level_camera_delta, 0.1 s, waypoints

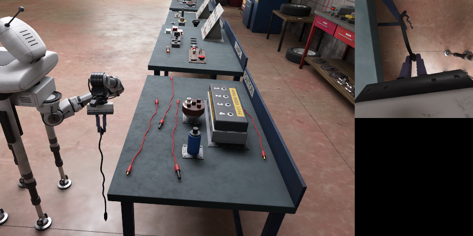R -301 704 998, 5 94 -34, -99 -1 -17, 13. Base. Camera 1502, 3 53 85, 100 -6 0

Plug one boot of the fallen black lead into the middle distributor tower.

R500501500500500500487 B500500500
